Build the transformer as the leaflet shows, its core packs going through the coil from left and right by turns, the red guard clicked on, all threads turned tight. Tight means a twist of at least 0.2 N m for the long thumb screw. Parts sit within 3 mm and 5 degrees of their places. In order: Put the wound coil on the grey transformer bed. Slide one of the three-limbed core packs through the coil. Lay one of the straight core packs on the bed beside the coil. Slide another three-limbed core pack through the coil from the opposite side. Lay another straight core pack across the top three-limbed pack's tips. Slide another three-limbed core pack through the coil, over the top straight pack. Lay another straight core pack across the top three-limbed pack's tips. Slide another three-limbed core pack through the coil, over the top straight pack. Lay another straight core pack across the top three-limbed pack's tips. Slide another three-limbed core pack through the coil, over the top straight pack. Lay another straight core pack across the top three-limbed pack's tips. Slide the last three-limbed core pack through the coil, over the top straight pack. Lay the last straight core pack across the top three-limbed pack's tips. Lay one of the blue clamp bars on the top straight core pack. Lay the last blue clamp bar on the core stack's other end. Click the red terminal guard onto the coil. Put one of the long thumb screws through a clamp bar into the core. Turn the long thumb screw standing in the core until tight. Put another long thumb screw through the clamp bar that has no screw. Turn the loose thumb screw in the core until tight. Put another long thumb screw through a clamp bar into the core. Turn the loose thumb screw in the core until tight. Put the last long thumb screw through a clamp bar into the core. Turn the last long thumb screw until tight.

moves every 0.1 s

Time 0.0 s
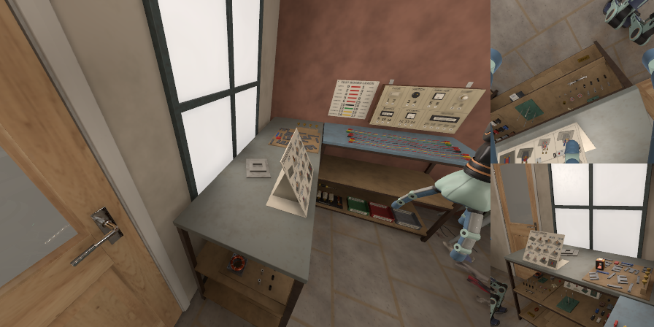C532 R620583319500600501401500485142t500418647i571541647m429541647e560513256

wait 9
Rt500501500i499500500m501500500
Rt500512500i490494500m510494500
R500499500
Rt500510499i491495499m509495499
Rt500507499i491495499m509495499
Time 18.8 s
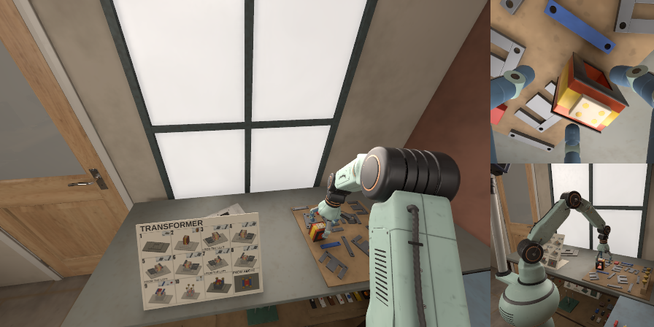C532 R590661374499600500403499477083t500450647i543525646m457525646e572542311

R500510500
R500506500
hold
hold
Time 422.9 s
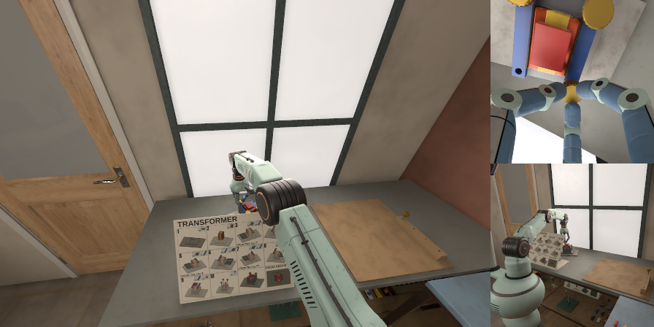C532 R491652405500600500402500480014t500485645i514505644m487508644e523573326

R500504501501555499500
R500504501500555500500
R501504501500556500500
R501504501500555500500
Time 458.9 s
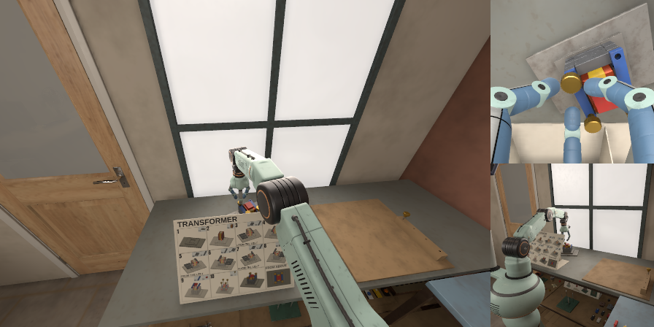C532 R492647405500600500592500462030t500477647i519511647m480512647e523570325

R499501500
hold
hold
hold
R503491500t500495500i505503500m496502500
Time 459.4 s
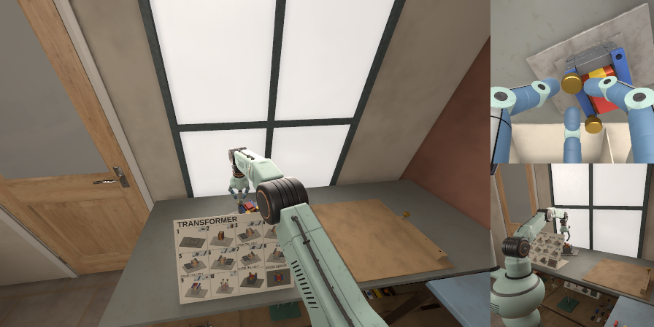C532 R492648404500600500592500462030t500477647i519511647m480512647e523570325

R508484499500499500500
R519484497500494500500
R530489495500488500500m498501500
R540493494500482500500
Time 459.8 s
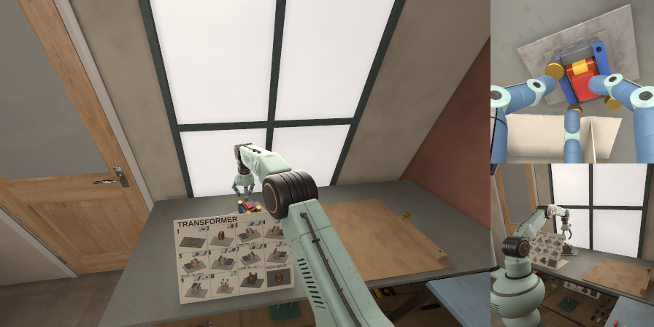C532 R500642404500600501596500471039t500472647i524514647m476514647e528562322

R547498492499477500500
R551501492499474500500
R552502492500472500500
R550502492500470500500
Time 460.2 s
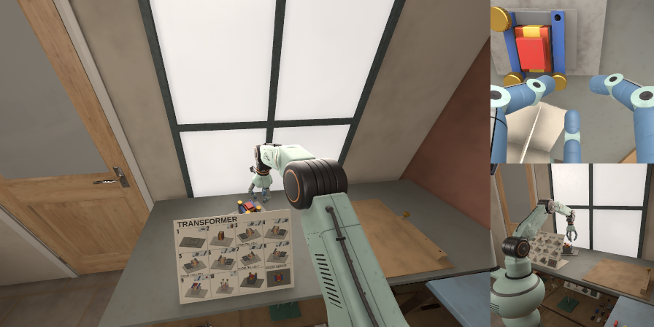C532 R521642401500600501600500509040t500472647i524514647m476514647e539552319

R548502492499469500500
R546502493499470500500
R544502494500471500500
R544502493500470499500
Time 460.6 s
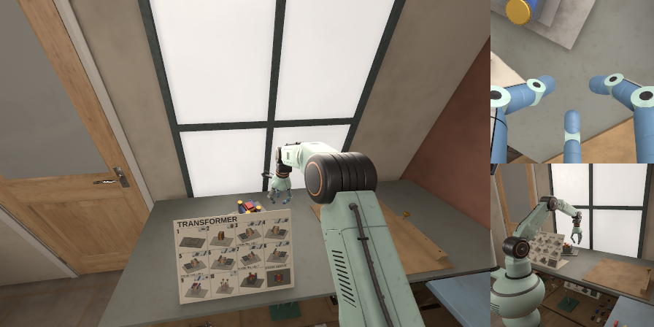C532 R542643398499600500585501552040t500472647i524514647m476514647e549547317

R543502493500469499500
R542501493499470500500
R542502493499470500500
R541502494500470500500
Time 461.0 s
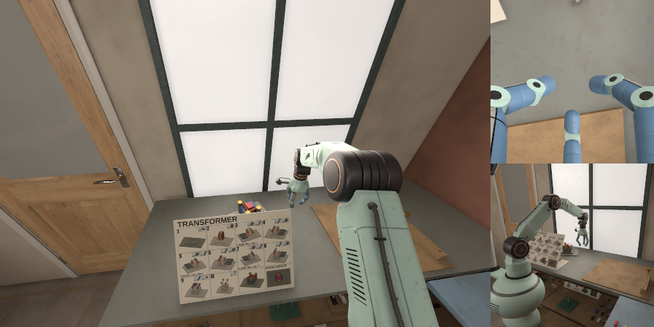C532 R561643395500600500553500585040t500472647i524514647m476514647e557545316

R541502494500470500500
R541502494500470499500
R541502494500470499500
R541501494500470500500
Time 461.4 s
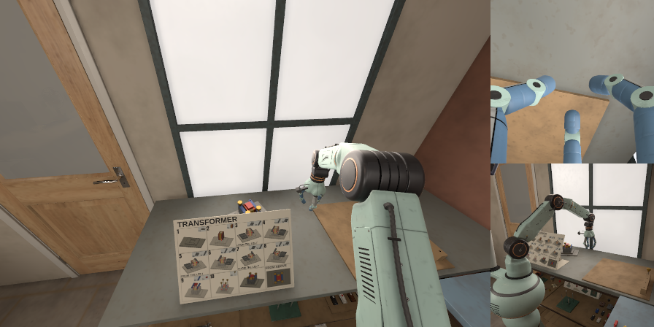C532 R580644393500600500509500600040t500472647i524514647m476514647e566545315

R543502493500469500500
R543502493500470500500
R543502494499470499500
R545502494500470499500
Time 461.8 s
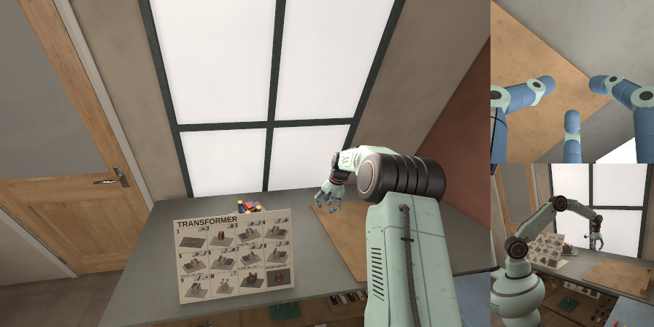C532 R599645390500600500463500593040t500472647i524514647m476514647e575547314

R546502493500470500500
R549502492500471500500
R550503492500471500500
R548503493500473499500
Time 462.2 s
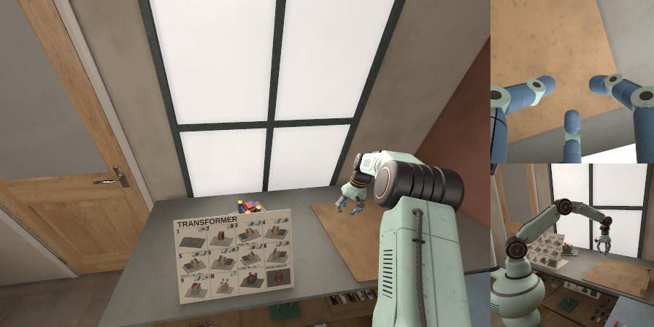C532 R621646388500600500426499568040t500472647i524514647m476514647e586552314

R546502493500476499500
R540501494500481499500
R533502495500486500500
R525502497500490500500
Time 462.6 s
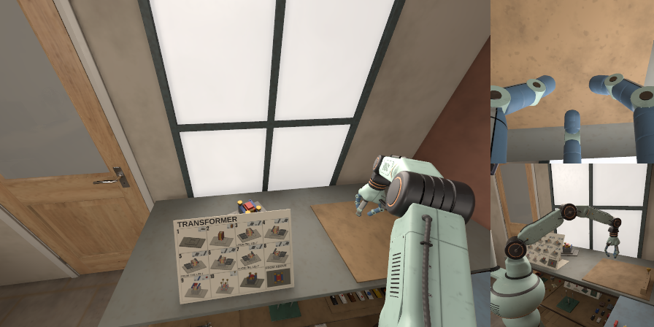C532 R637647385500600500411500545040t500472647i524514647m476514647e595560314

R518501498500493499500
R509500499500496499500
hold
R500500500
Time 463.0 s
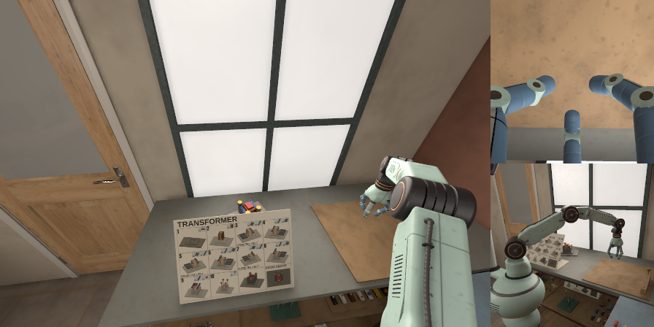C532 R644647385500600500407500536040t500472647i524514647m476514647e598562314

hold
hold
B500497500
B500493500
B500488500
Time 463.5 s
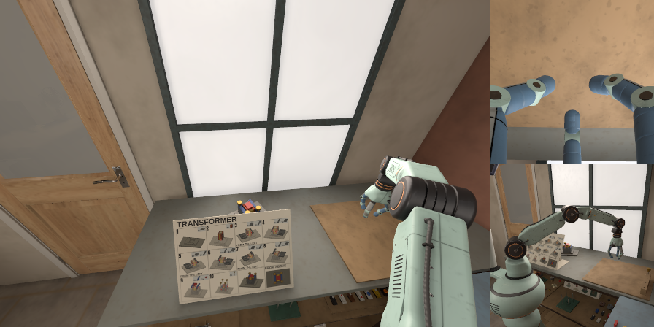C532 R644647385501600500407501536040t500472647i524514647m476514647e599562314

B500483500
B500478500
B500474500
B500471500
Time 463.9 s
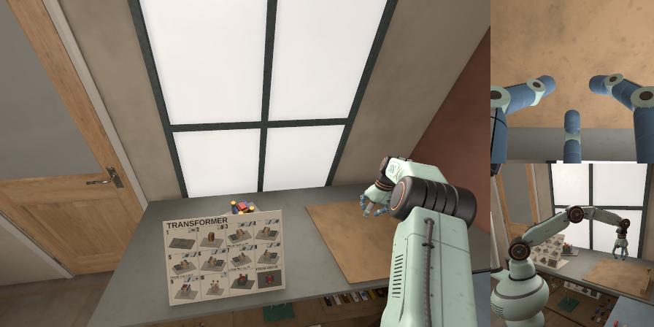C532 R644647385501600500407501536040t500472647i524514647m476514647e600562314

B500468500
B500466500
B500465500
B500464500
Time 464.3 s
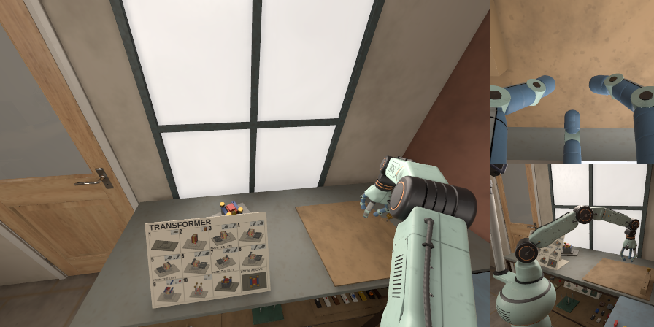C532 R644647385501600500407501536040t500472647i524514647m476514647e598562314

B500464500
B500464500
B500465500
B500468500
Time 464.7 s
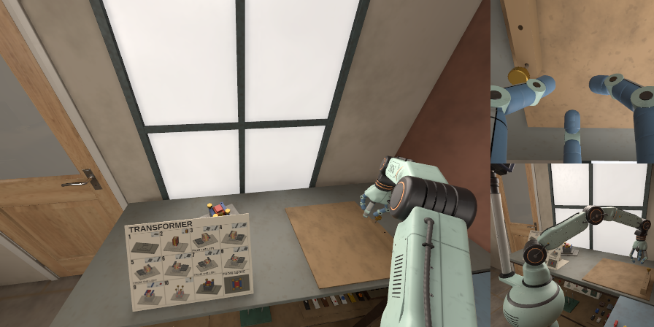C532 R644647385501600500407500536040t500472647i524514647m476514647e598562314

B500471500
B500474500
B500478500
B500482500
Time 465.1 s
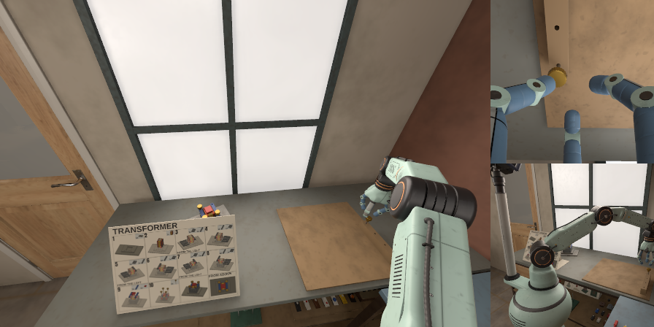C532 R643647385500600500407500536040t500472647i524514647m476514647e597562314

B500486500
B500491500
hold
hold
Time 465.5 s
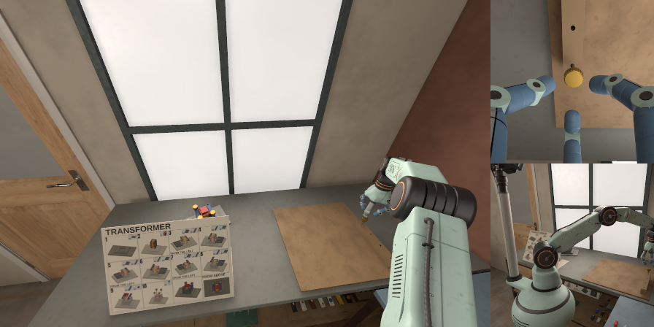C532 R643647385500600500407500536040t500472647i524514647m476514647e597562314

hold
R499508500
R500516500
R500519500
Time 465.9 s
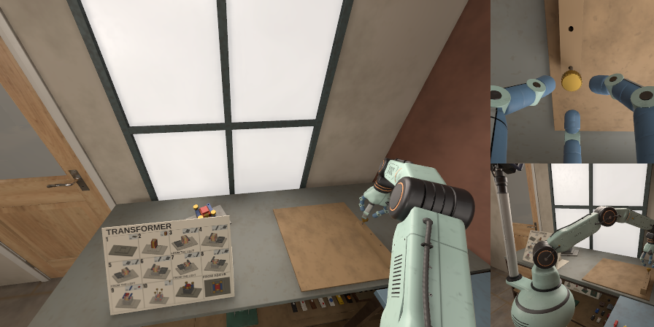C532 R643651385501600500407500536040t500472647i524514647m476514647e598563314

R500517500
R500514499
R500510499
R500506500
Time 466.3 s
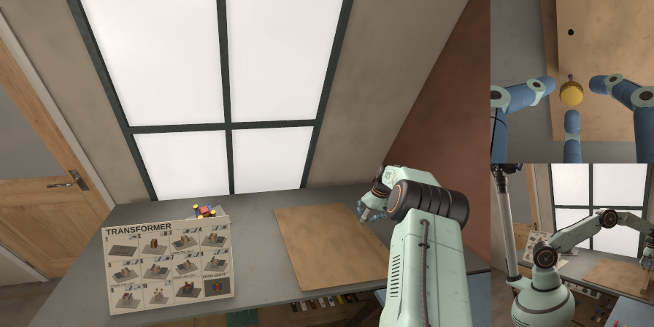C532 R643657384501600500407500536040t500472647i524514647m476514647e599566315

hold
hold
R500500500t500505500i495497500m505497500
hold
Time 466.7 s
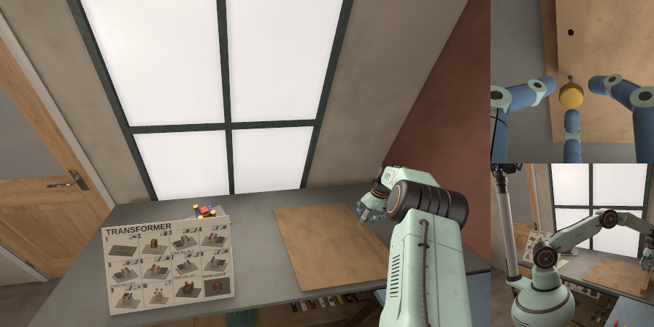C532 R643658384501600500407501536035t500474647i522513647m478513647e599566315

Rt500505500
Rt500505500i495497500m505497500
Rt500505500i495497500m505497500
Rt500505500i495497500m505497500
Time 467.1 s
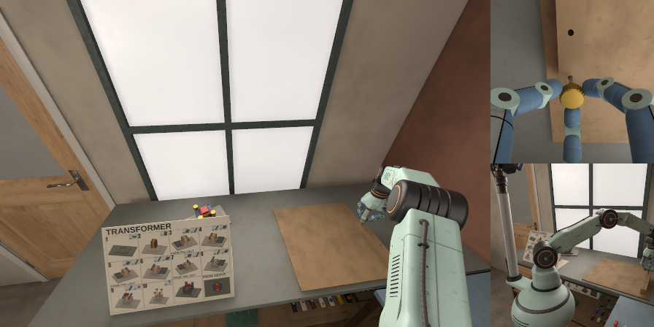C532 R643658384501600500407501536023t500480647i517510647m483510647e599566315

Rt500501500i495497500m505497500
Rt500504498i495497497m505497497
Rt500510495i487492492m513493492
Rt500517491i480489487m520489487
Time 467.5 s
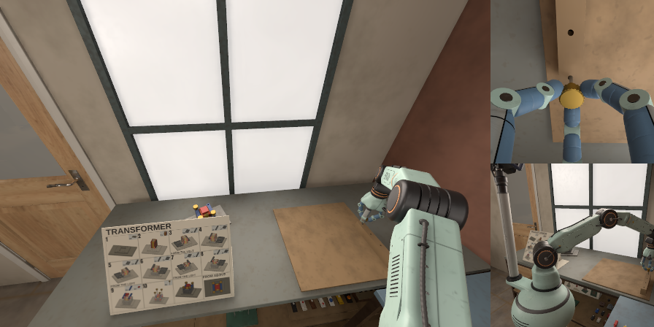C532 R643658384501600500407501536020t500481646i515509646m485508646e599566315

Rt500518491i479488487m521488487
hold
R500499500
R500497500
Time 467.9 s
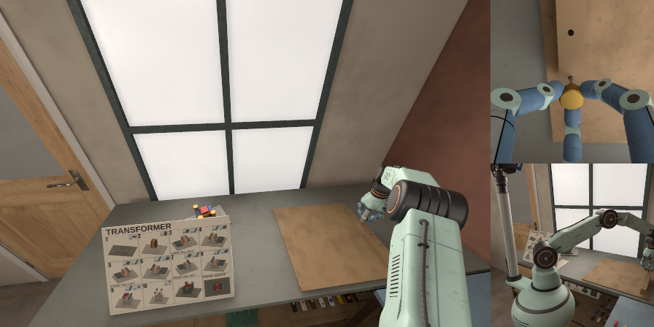C532 R643657384501600500407501536019t500482646i515509646m485509646e599566315

R500494500
R500490500
R500487500
R500483500
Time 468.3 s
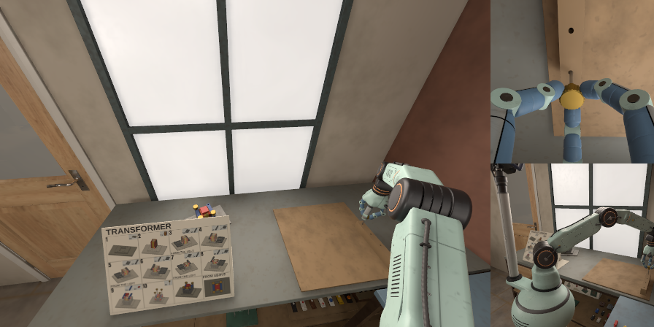C532 R643654384501600500407501536019t500482646i515509646m485509646e598564314

R500479500
R500476500
R500473500
R500473500
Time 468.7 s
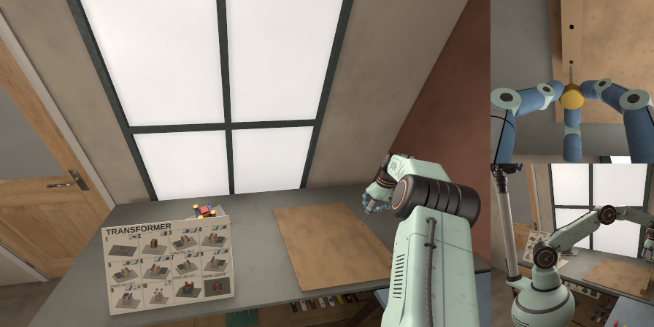C532 R643643384501600500407501536019t500482646i515509646m485509646e597560313

R500475500
R500478500
R500482500
R500490500
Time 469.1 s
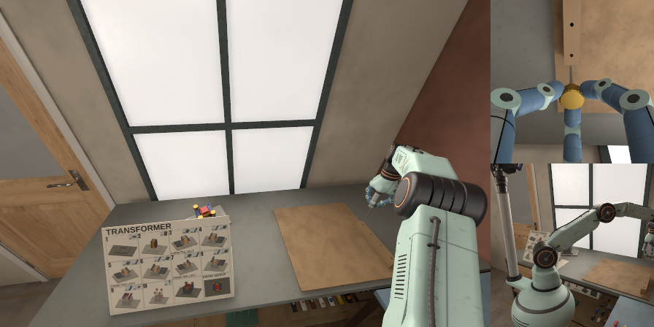C532 R643633384501600500407501536019t500482646i515509646m485509646e597558312

hold
R500500500
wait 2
B500502500
B500506500
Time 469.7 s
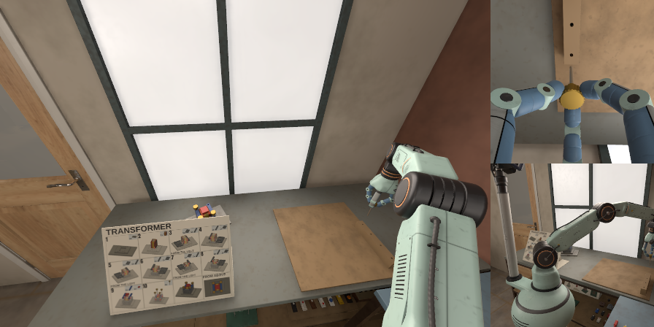C532 R643633384501600500407500536019t500482646i515509646m485509646e596558312

R499499500 B500510500
B500515500
B500519500
B500522500
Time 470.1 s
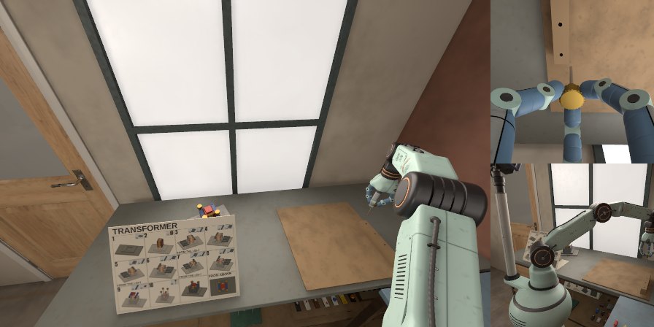C532 R643633384500600500407500536019t500482646i515509646m485509646e596558312

B500526500
Rm520487487 B500529500
B500532500
B500534500
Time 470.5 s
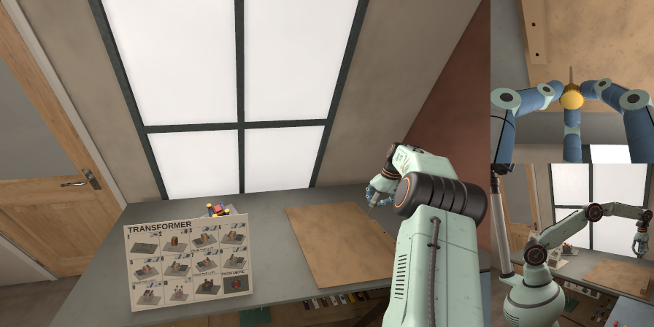C532 R643633384500600500407500536019t500482646i515509646m485509646e596558312

B500535500
B500536500
R500500500 B500537500
B500537499
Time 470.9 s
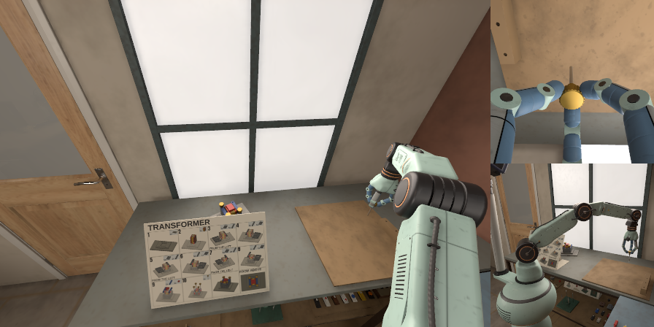C532 R643632384501600500407500536019t500482646i515509646m485508646e597558312

B500537499
B500535500
B500534500
B500532500
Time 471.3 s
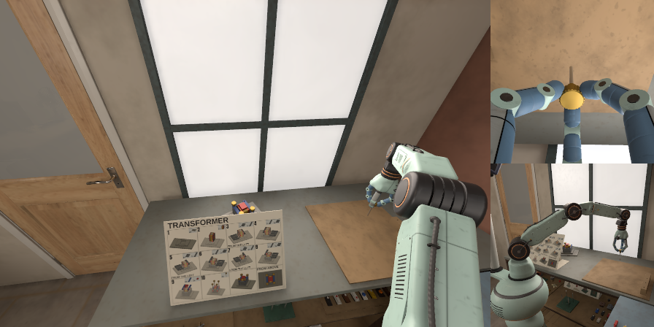C532 R643632384501600500407501536019t500482646i515509646m485508646e597558312

B500530500
B500528500
Ri481487488m520487487 B500525500
B500521500
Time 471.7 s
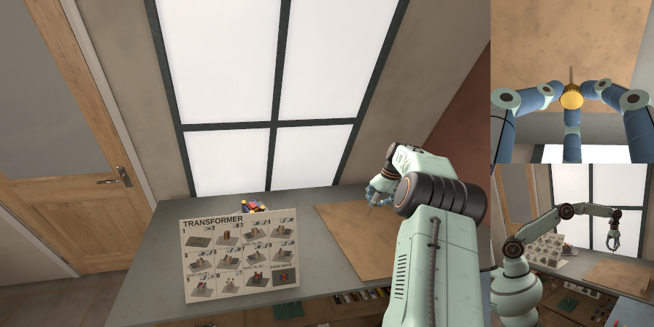C532 R644632384501600500407501536019t500482646i515509646m485508646e597558312

B500517500
B500513500
B500508500
B500504500
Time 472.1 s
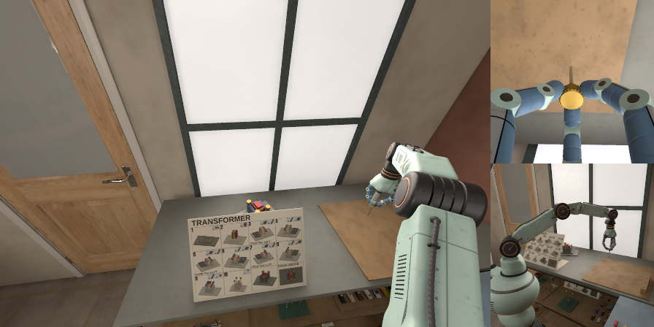C532 R644632384501600500407501536019t500482646i515508646m485508646e597558312

hold
hold
hold
hold
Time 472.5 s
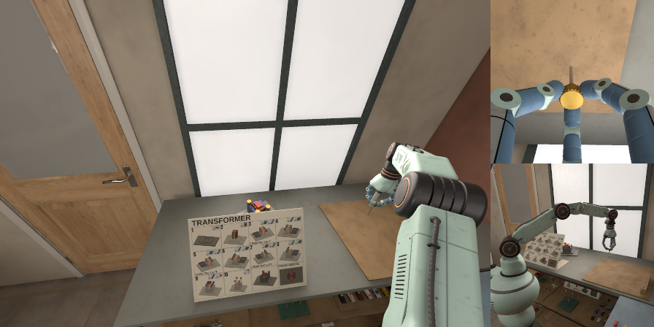C532 R643633384501600500407500536019t500482646i515508646m485508646e596558312

R498500500
R491500502500497500500
R481499505500495500500
R472499507500492500500
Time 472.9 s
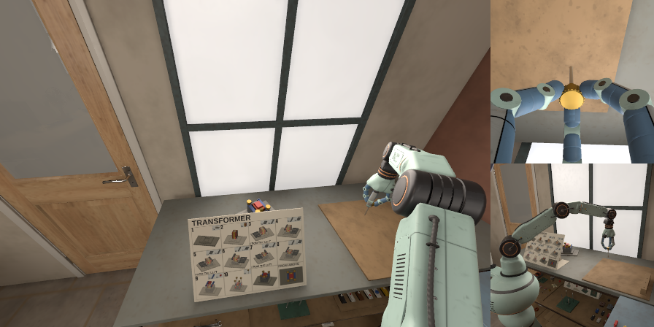C532 R641633385501600500406500533019t500482646i515508646m485508646e594556312

R464499509500489500500
R457498511500485500500
R451498513500481501500
R448499513499479501500
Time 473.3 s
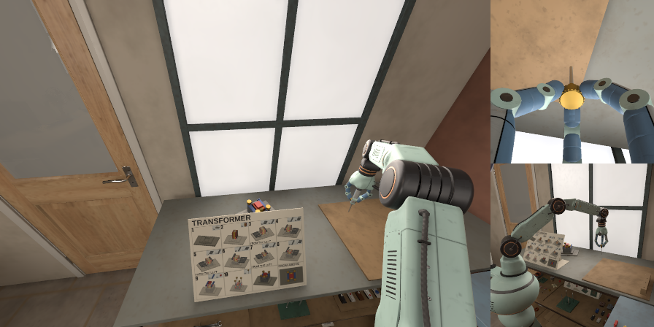C532 R621632390500600500401500510019t500482646i515508646m485508646e585550313

R447499514499478501500
R447499514500476501500
R448498514500475501500
R447498514500474501500
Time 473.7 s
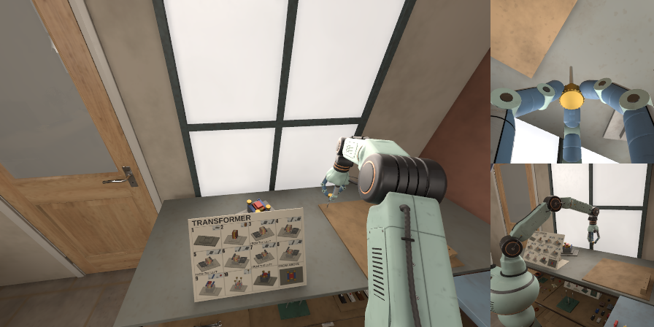C532 R597631396500600500403500474019t500482646i515508646m485508646e573547315

R447499514500474501500
R446499514500473501500
R448499513500474501500
R448499514500474501500
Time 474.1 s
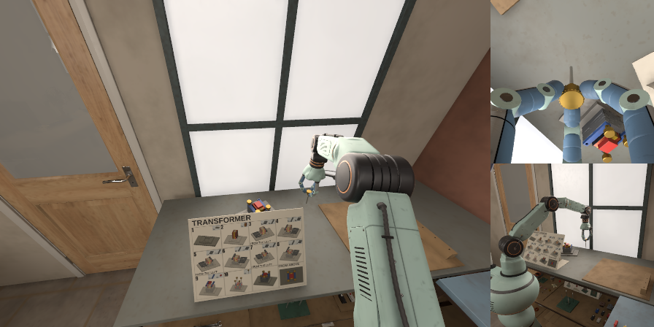C532 R573631401500600499422499438019t500482646i515508646m485508646e563548317

R447499514500474501500
R447499514500475501500
R446499514500475501500
R447499514500477501500
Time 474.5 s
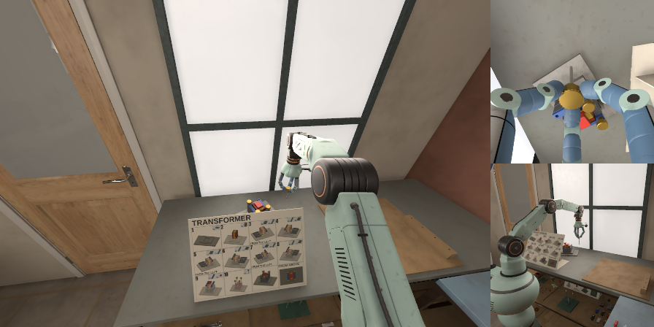C532 R549631407499600499452499412019t500482646i515508646m485508646e552554322

R448499514500479501500
R450500513500481501500
R453503512501484501500
R461508510501488501500
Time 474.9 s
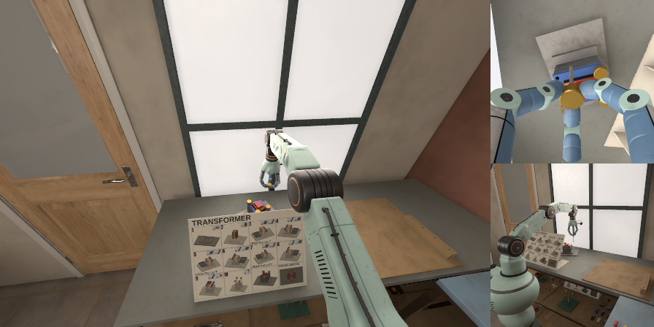C532 R526631412499600499480499402019t500482646i515508646m485508646e541566327

R470511507500491501500
R482514505
R492515504
R498509502
